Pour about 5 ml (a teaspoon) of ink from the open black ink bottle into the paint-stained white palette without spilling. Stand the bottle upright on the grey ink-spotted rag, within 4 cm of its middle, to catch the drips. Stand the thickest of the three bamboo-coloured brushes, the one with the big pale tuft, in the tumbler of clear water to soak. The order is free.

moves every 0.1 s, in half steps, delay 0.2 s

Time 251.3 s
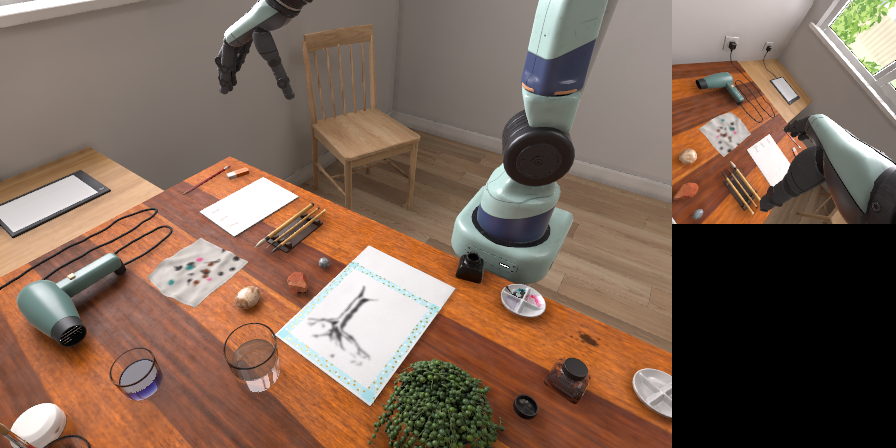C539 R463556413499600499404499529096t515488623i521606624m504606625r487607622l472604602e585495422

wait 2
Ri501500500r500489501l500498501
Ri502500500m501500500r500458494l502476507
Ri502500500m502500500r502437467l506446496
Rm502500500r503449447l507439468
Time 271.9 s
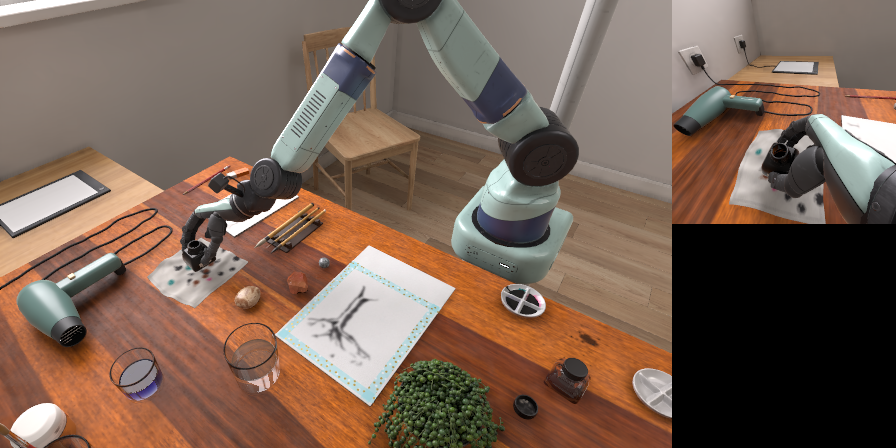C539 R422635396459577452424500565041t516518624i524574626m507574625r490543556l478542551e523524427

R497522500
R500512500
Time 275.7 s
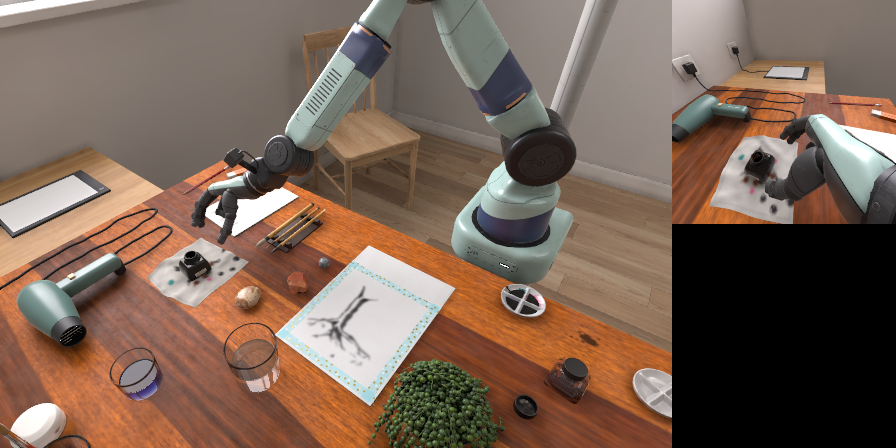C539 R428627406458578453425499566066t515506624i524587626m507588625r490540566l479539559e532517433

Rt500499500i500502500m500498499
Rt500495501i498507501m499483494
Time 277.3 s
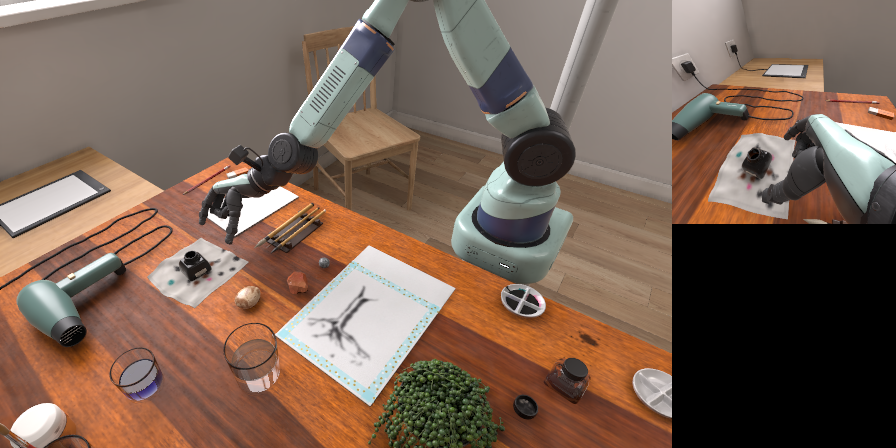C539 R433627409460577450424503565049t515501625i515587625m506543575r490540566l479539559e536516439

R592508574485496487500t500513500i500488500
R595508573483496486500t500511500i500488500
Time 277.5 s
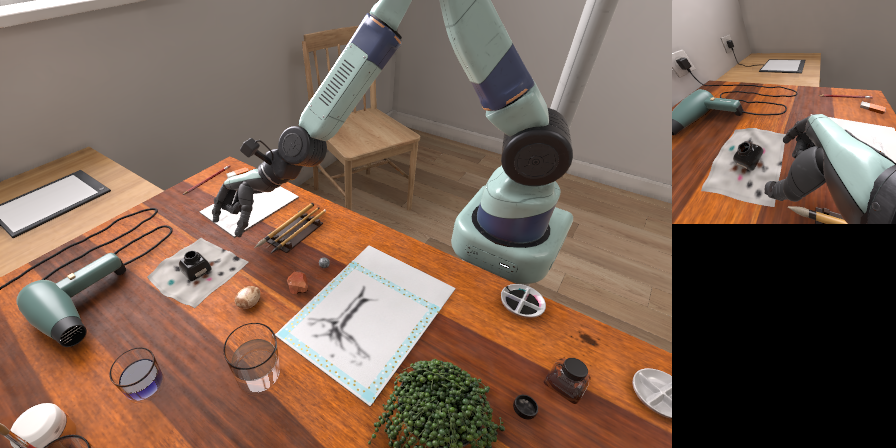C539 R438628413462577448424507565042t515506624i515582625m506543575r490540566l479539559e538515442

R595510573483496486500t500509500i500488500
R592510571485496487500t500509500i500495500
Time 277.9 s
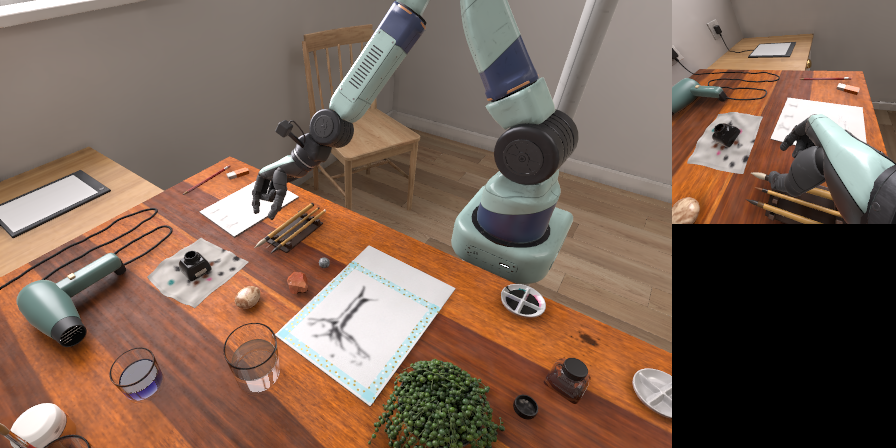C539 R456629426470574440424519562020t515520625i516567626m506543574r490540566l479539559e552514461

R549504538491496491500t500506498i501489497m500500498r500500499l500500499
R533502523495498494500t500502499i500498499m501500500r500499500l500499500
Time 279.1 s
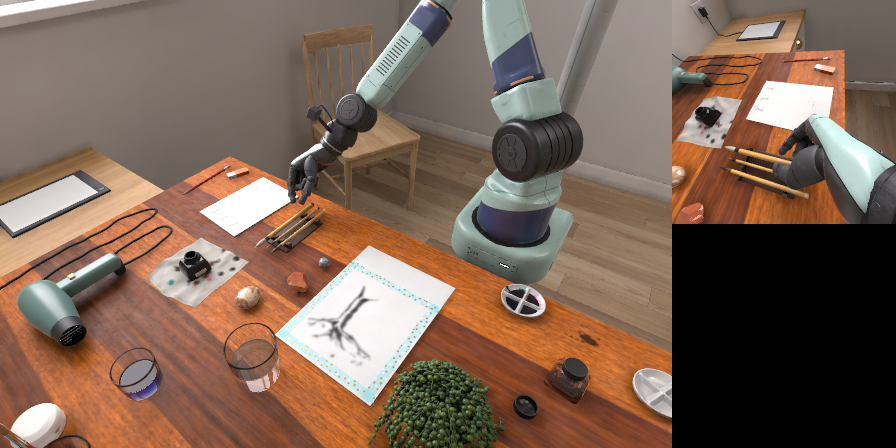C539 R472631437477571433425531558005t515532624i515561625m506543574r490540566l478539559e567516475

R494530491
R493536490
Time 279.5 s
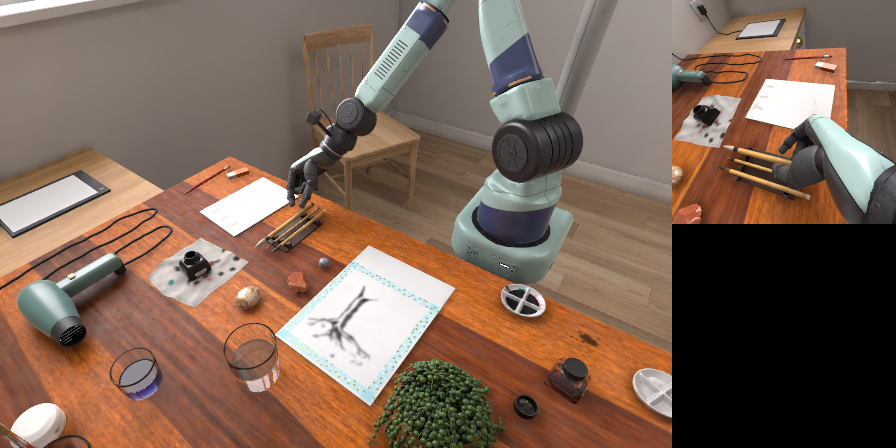C539 R471634437477571433425531558007t515531624i516563625m506543574r490540566l478539560e565518476

R500524497
R498518499
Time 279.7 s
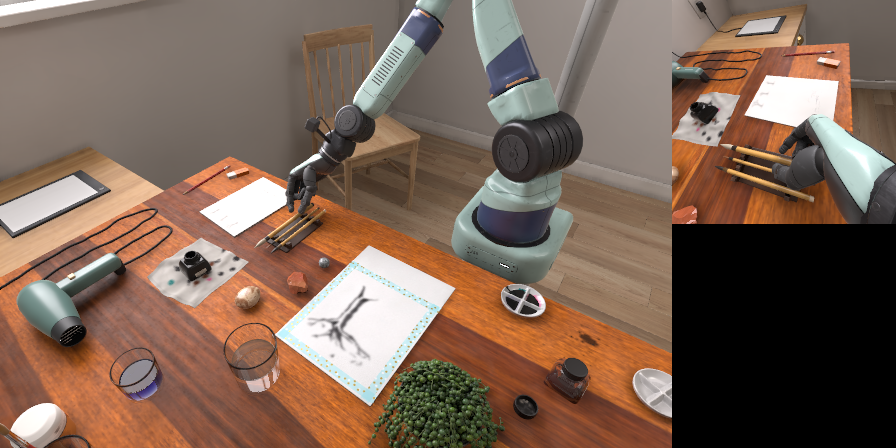C539 R470637436477571433425531558008t515531624i516563625m506543574r490540566l478539560e562521478

R500512500
R500508500
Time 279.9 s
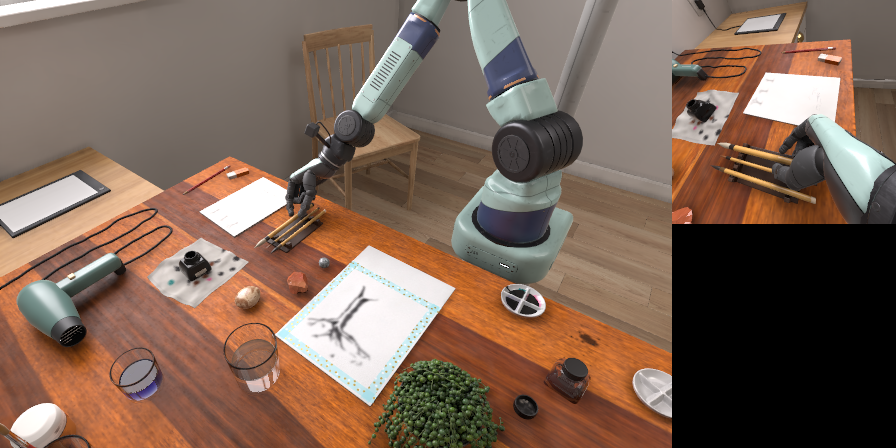C539 R470640435477571433425531558008t515530624i516563625m506543574r490540566l478539560e560523479

hold
hold
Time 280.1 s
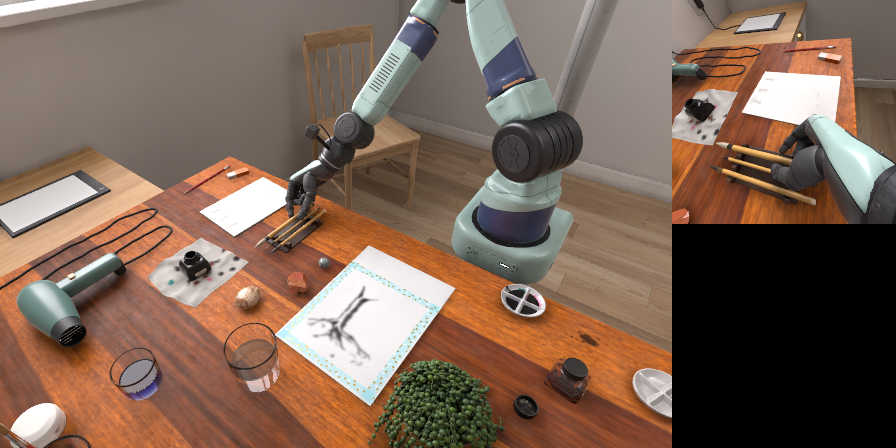C539 R470640435477571433425531558010t517528625i516563625m506543574r490540566l478539560e560523480

Rt497505499
hold
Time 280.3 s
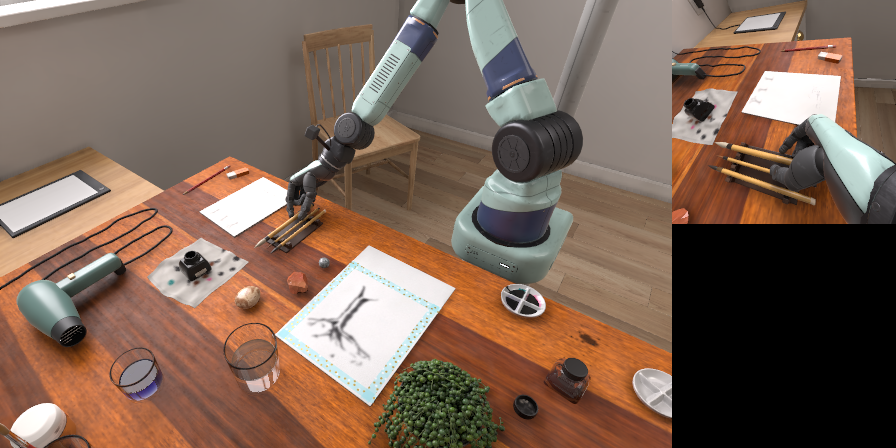C539 R470641436477571433425531558011t517527625i516563625m506543574r490540566l478539560e560524480

Rt497505499
Rt498503499i500495500
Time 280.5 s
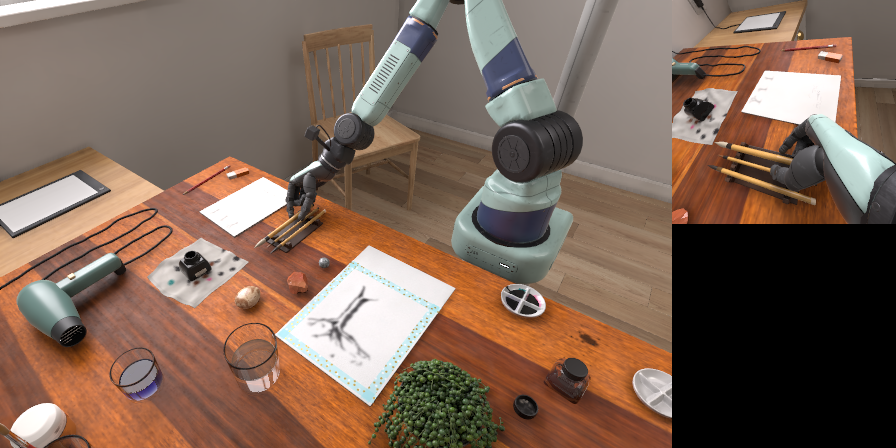C539 R470641435477571433425531558010t516528625i516563625m506543574r490540566l478539560e559524480

Rt499502500
Ri500495500
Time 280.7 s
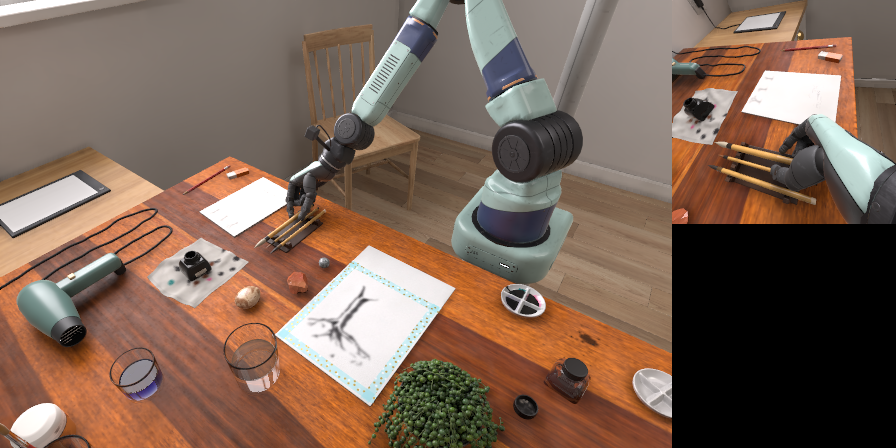C539 R470641435477571433425531558010t516528625i516563625m506543574r490540566l478539560e560524480

Ri501495500
Ri501495500
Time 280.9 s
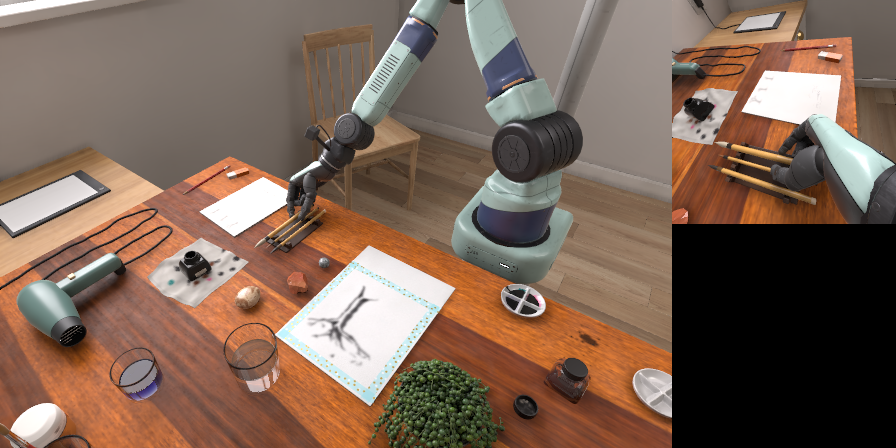C539 R470641435477571433425531558008t516528625i516559626m506543574r490540566l478539560e560524480

Ri501495500
Rt499505499
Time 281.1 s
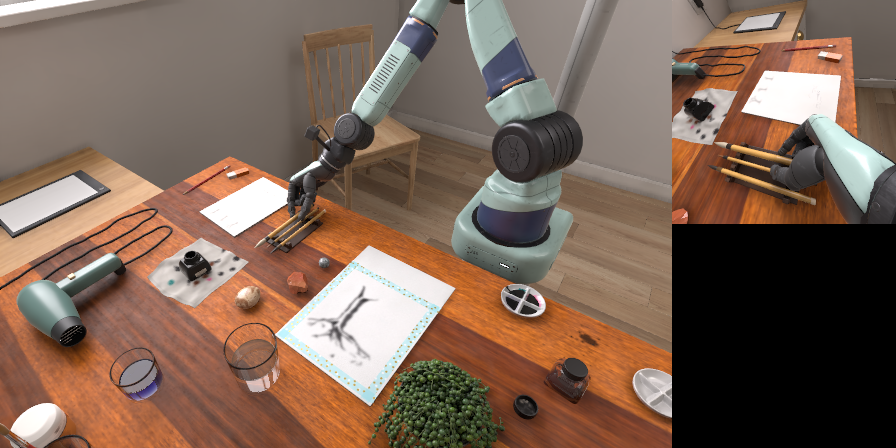C539 R470641435477571433425531558008t516528625i516557626m506543574r490540566l478539560e560524480

Rt499509498i500496498m500500499r500500499l501500499
Rt499513496i501492496m500500497r500500497l501500497
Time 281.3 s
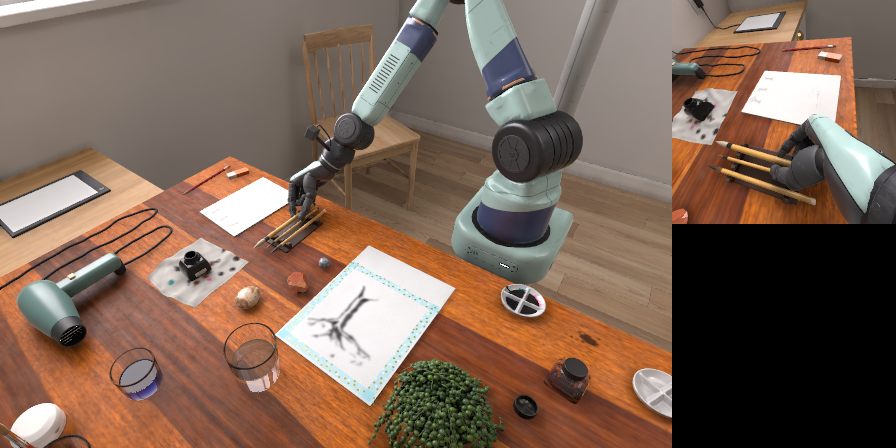C539 R470641436477571433425531558006t516528625i517554626m506543574r490540566l478539560e560524480

Rt500515496i502491496
Rm500500497r500500497l501500497
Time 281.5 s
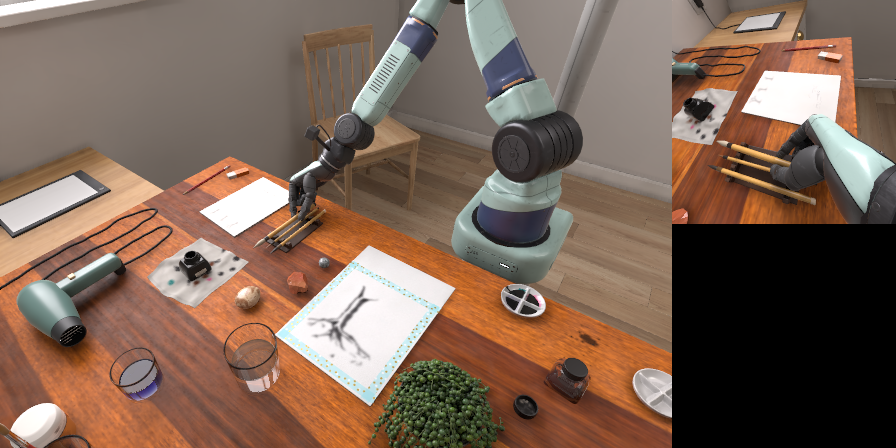C539 R470641435477571433425531558004t516528625i517552625m506543574r490540566l478539559e560524480

Rt499512497i501492497m500500497r500500497l501500497
Rm500500497
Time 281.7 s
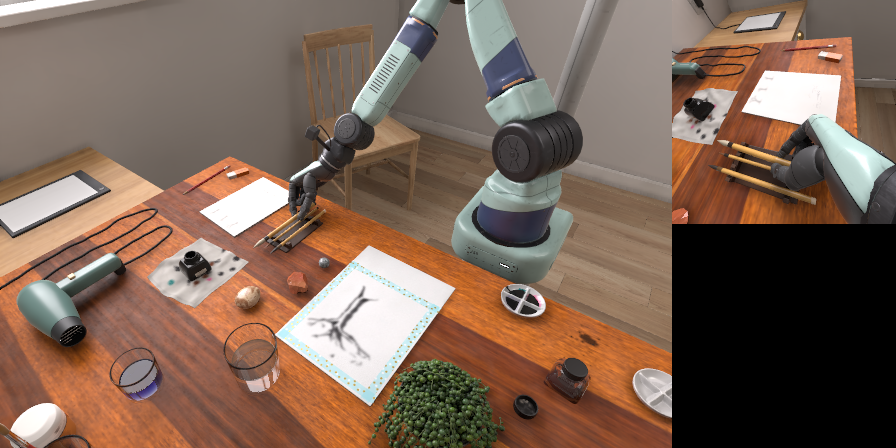C539 R470641435477571433425531558002t517530624i517551624m506544572r490540564l479539557e560524480

Rm500500497r500500497l500500498
Rm500500497r500500497l500500498
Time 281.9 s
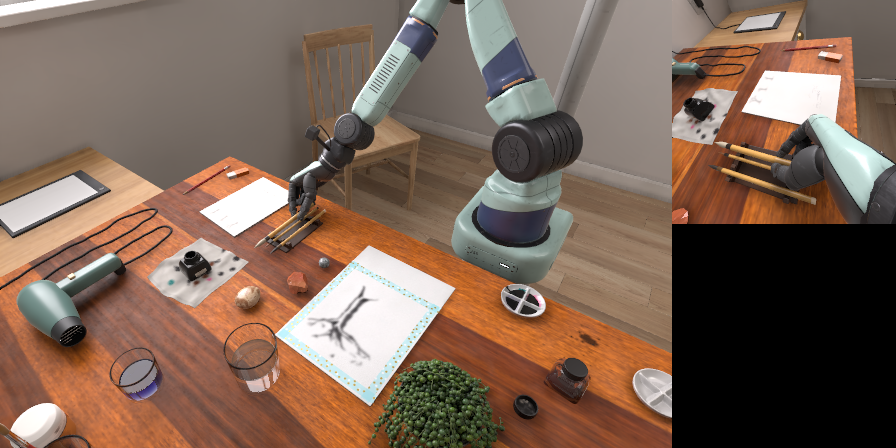C539 R470641435477571433425531558002t517530624i517551625m506544570r490540562l479539556e560524480

hold
Rm500500497r500501498l500501498
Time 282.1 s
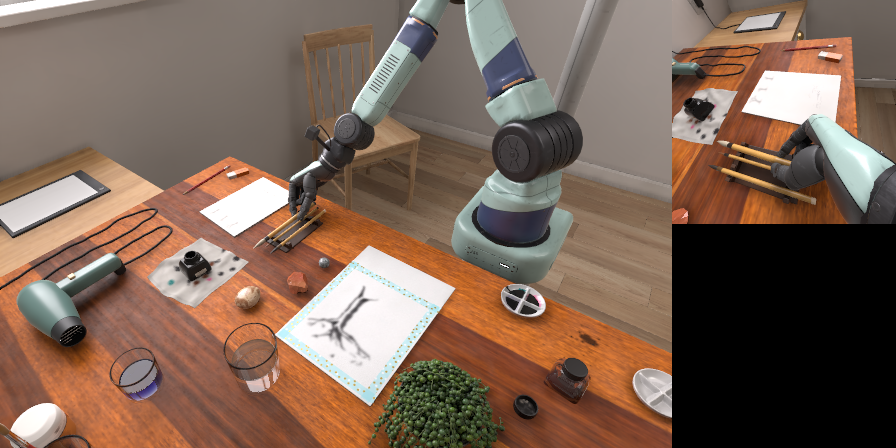C539 R470641435477571433425531558002t517530625i517551625m506544568r490540561l479539554e560524480

hold
R500500500
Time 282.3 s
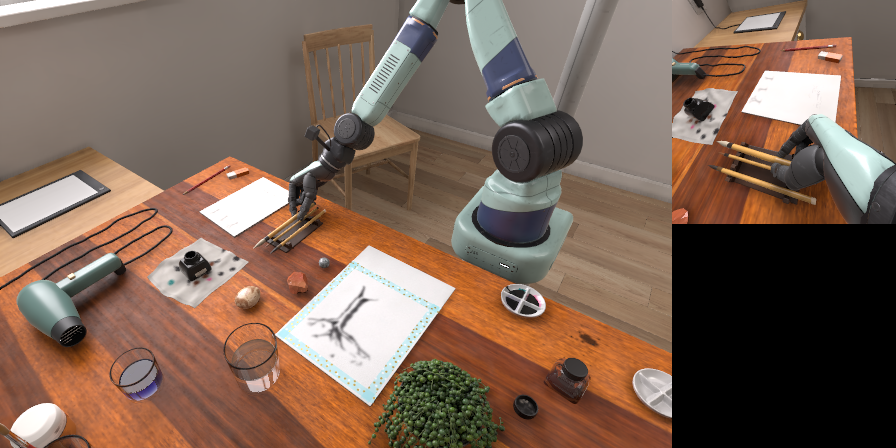C539 R470641435477571433425531558002t517530625i517551625m506544567r490540559l479539553e560524480

R500496500m500501498r500501499l500501499
R500488497502500501500
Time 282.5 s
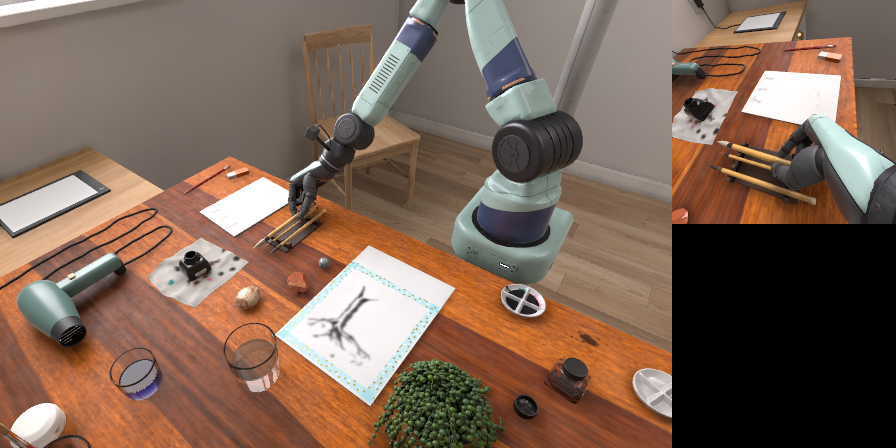C539 R470641435477571433425531558002t517530625i517551625m506544565r490540558l479540552e560524480

R499478494503498502500t499510497i501493497l500501499
R498464489508494503500t501505499i501496499r499501499l500501500
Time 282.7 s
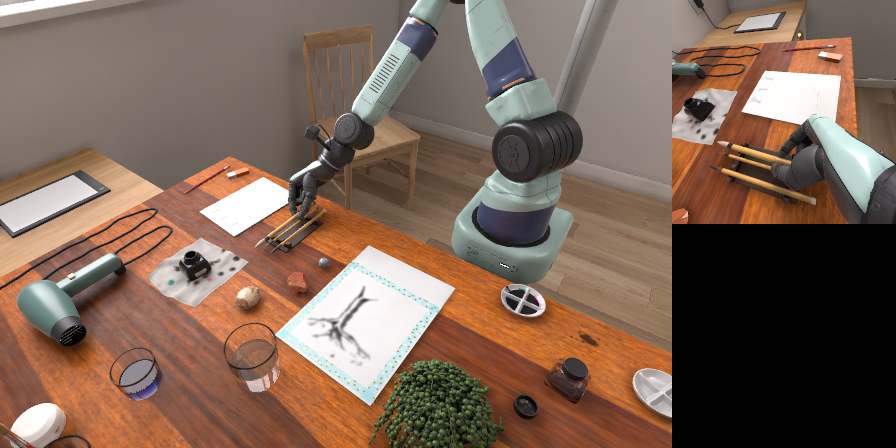C539 R470640435477571433425531558002t516531624i517552625m506544564r490541557l478541551e560523479

R497454480513492507500t501504499i500497499m500500501r499501500l500500501
R494450467519488511500m500500502r500501501l500499502
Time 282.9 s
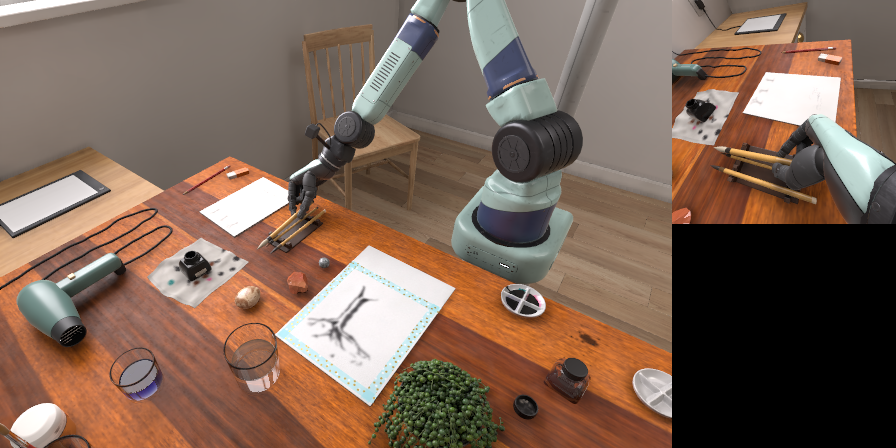C539 R470639435477571434424530558002t515531624i517552625m506545563r490541557l478541551e560522478

R490452456527484514500i501496498m500499503r500500502l501499502
R491454447530480517500
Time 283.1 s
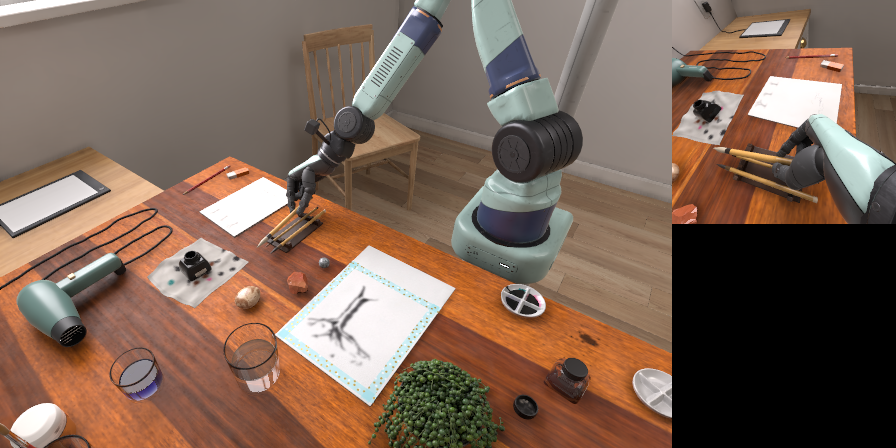C539 R470635434478573436423527557002t515531624i517553625m506545563r490542557l478542551e562518474

R489454443533478519500
R491454440533478519500e503458416
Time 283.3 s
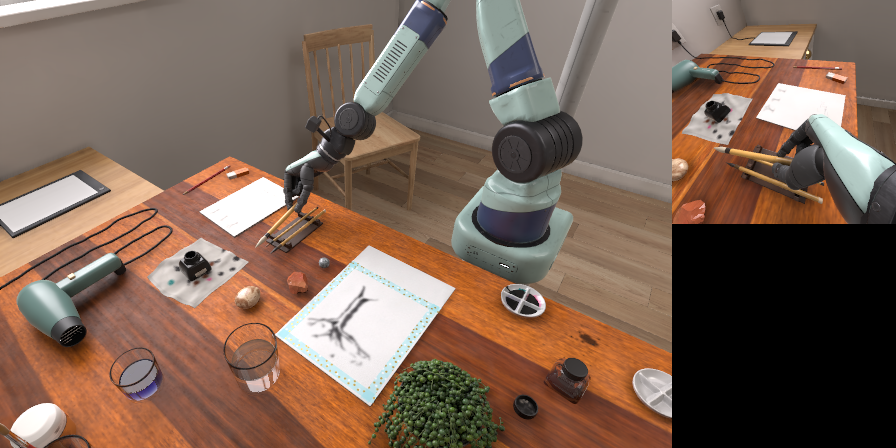C539 R469631430477577440419519555002t515531624i516553625m506544565r490542558l478541553e562514468

R492454435534478517500e506460409
R493452434534480517500
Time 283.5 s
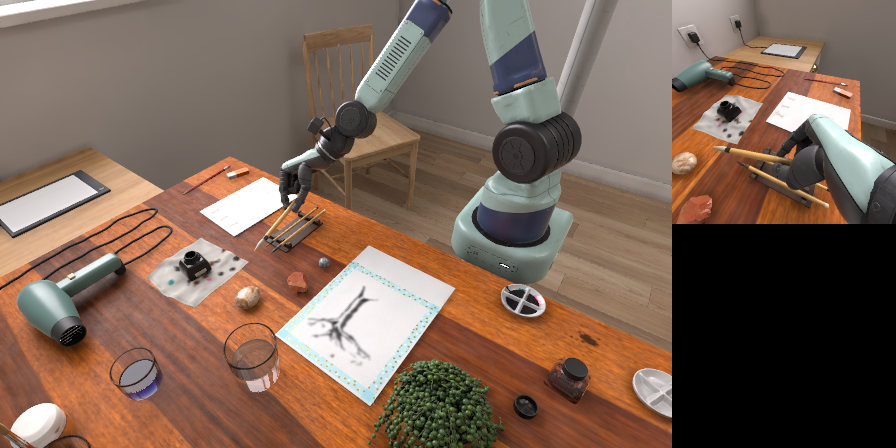C539 R468626425477582447414508551002t515531624i517553625m506544566r490542559l479541553e562509460

R495452432533480519500
R496454430533478519500
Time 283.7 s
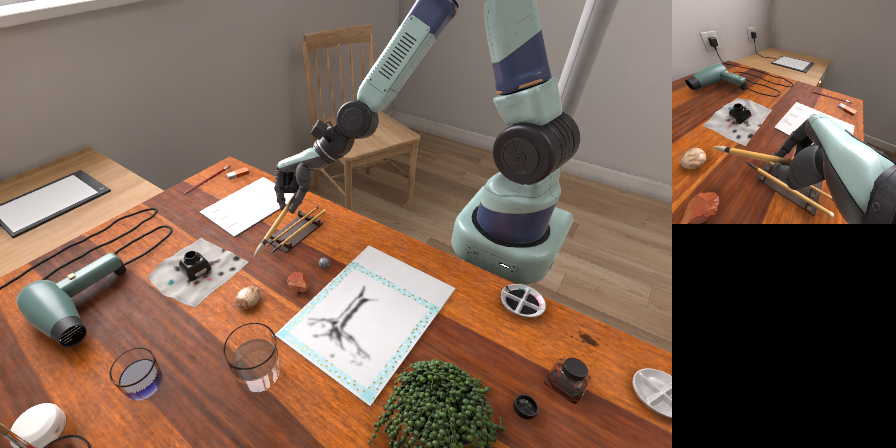C539 R467622419475586455411498545002t515531624i517553625m506544566r490542559l479541553e562506452

R495454428533478519500
R498454424534478517500t502504499r500500501l500500501
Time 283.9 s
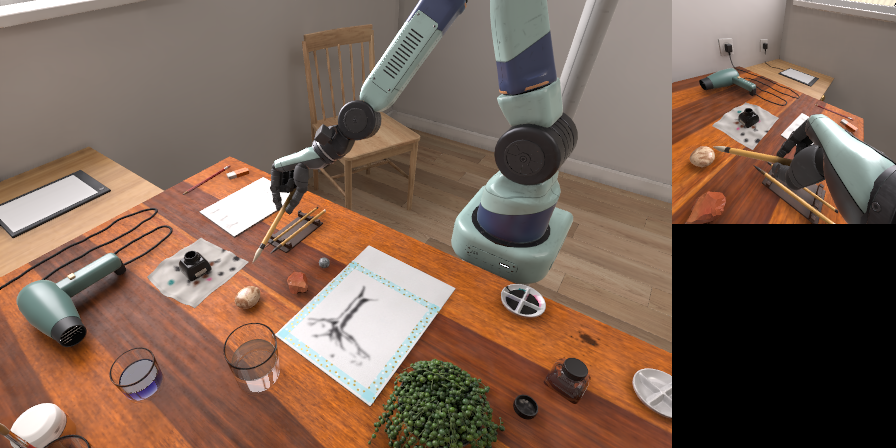C539 R467618413473589463408488538002t515531624i517553625m506544566r490542559l479541553e564502442

R499454423534480517500
R502454422533480519500
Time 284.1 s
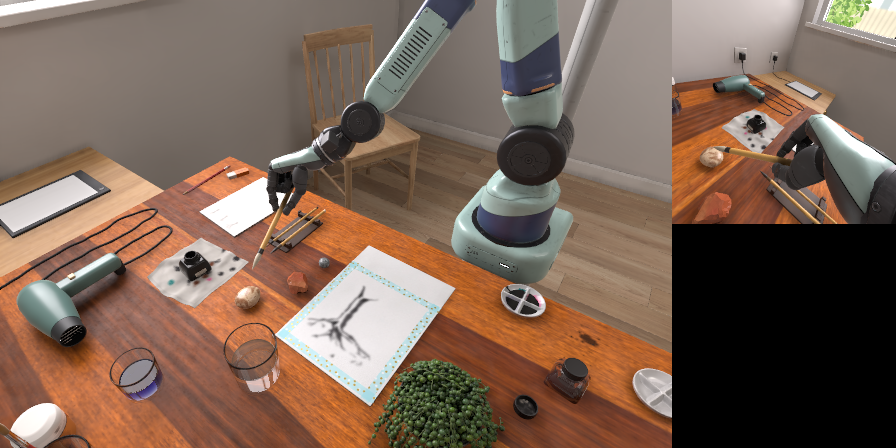C539 R466613405469591473407476527002t515531624i517553625m506544566r490542559l479541553e567499431

R503456421533480519500
R505456417533478519500
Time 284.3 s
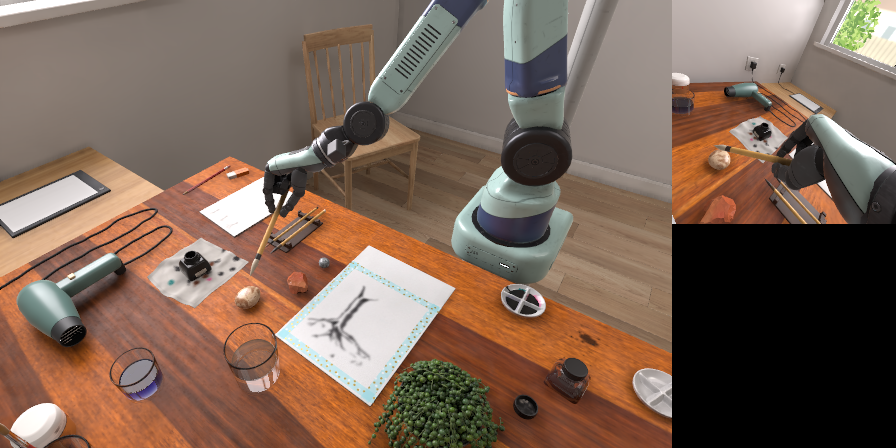C539 R466609400467592479407471520002t516531624i517553625m506544566r490542559l478541554e568498428

R505458415534478517500
R506458413534478517500
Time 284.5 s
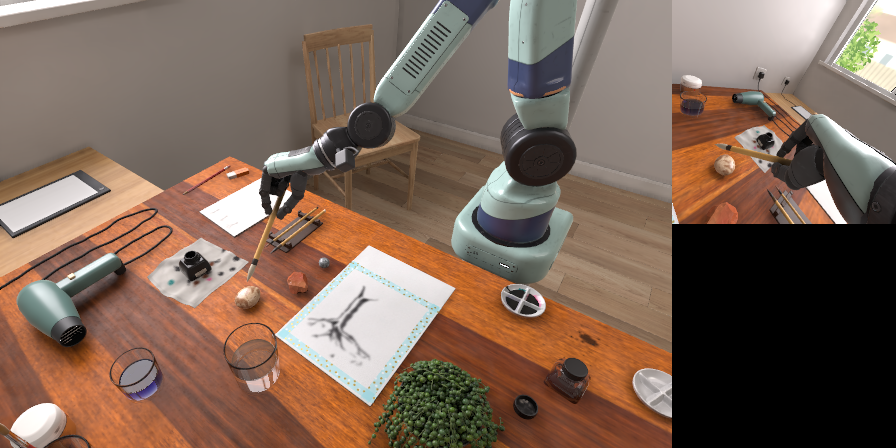C539 R466605393462591487408463511002t516531624i517553625m506544566r490542560l478541554e570498424

R509460413534478517500
R510460411533478519500
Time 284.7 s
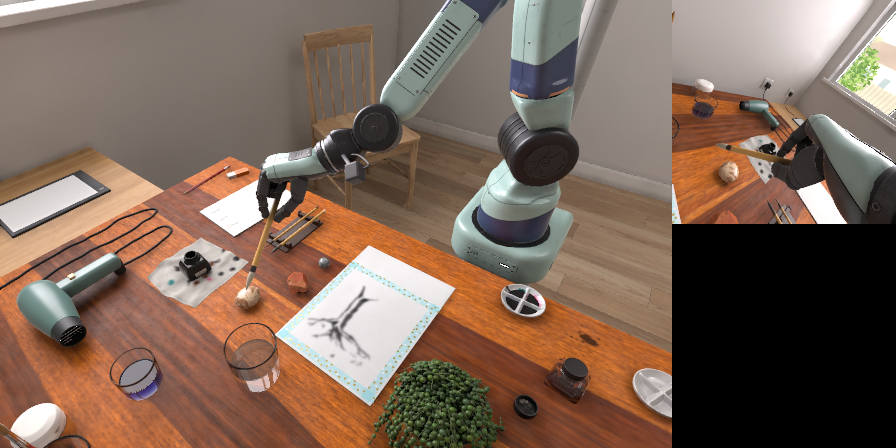C539 R466601385457590494410457499002t516531624i517553625m506544566r490542560l478541554e572497421

R512462411533478519500
R512466411532480518500e487504488
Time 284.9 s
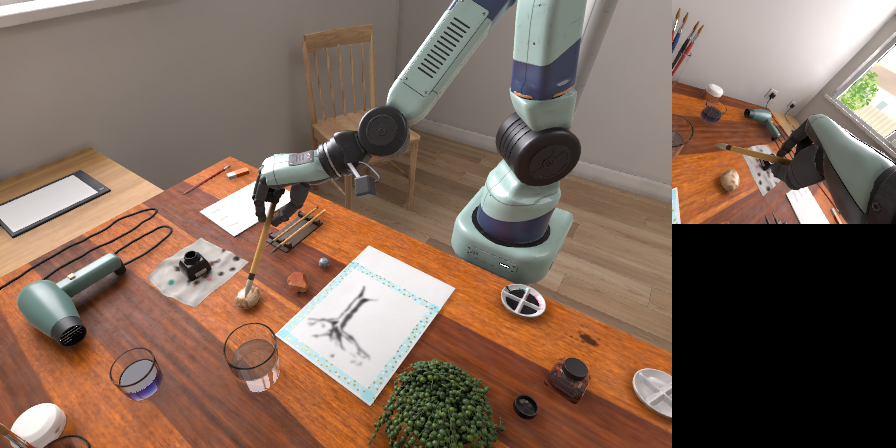C539 R467597378453588501412453488002t516531624i517553625m506544566r490542560l478541554e573497419

R513472413530480517500
R511482427527482514500
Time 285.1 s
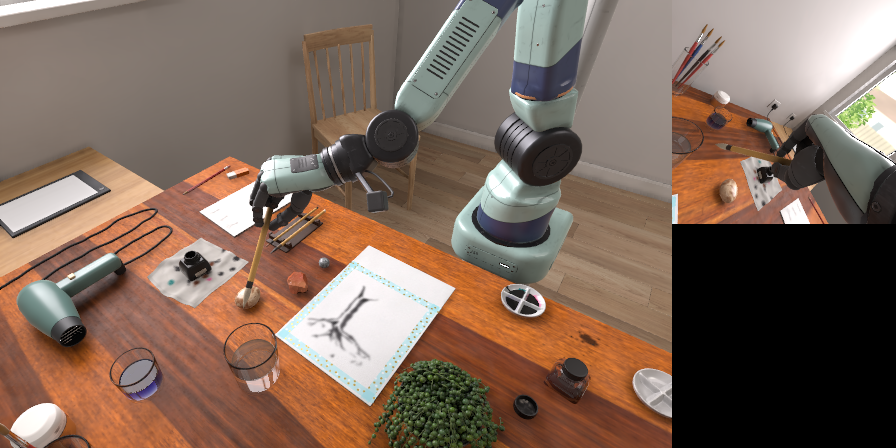C539 R467593369447585507417450477002t516531624i517553625m506544566r490542560l478541554e572497417

R510492441521486512500
R508502461514490508500
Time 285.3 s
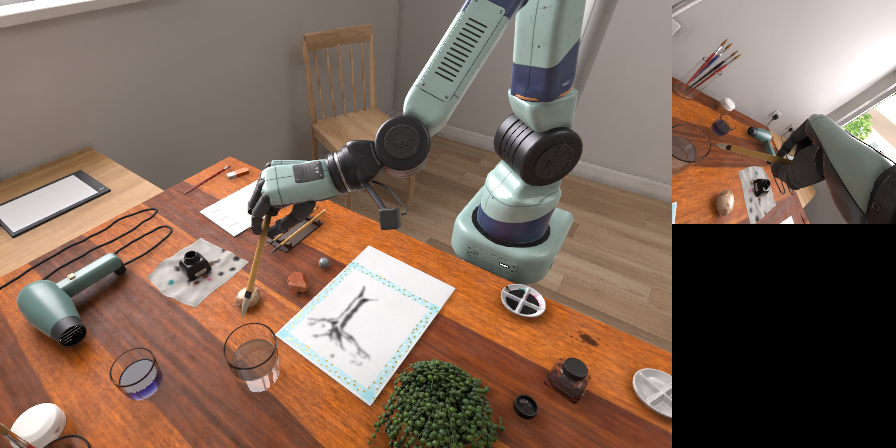C539 R468590361442581512421448466002t517531624i517553625m506544566r490542560l478541554e571497416

R504506478
R501508491503498502500
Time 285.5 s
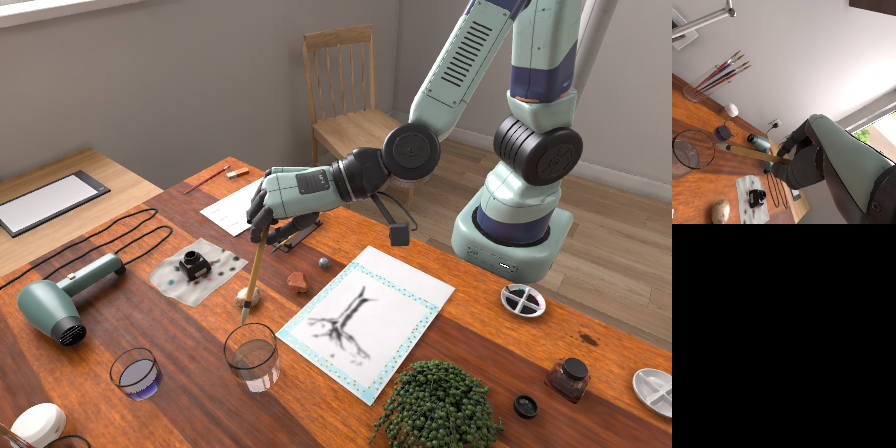C539 R469589356438577515425448459002t517531624i517553625m506544566r490542560l478541554e569498415

hold
hold
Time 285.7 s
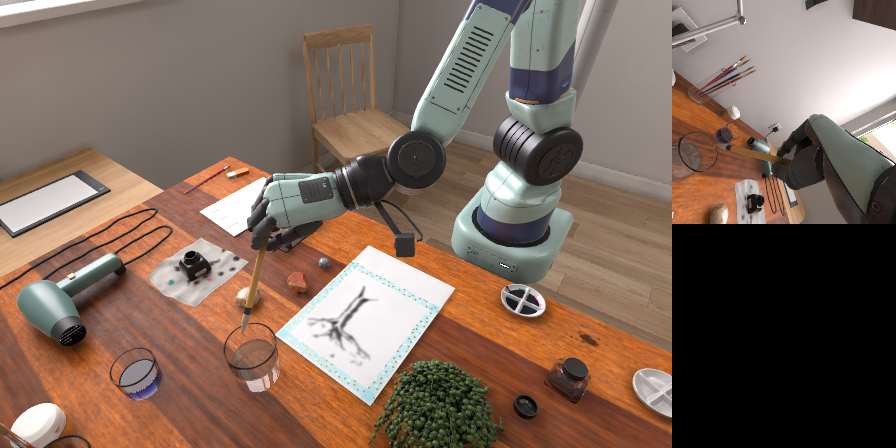C539 R470589353437576516427448455002t517531624i517553625m506544566r490542560l478541554e567498414

hold
R500506500501498498500
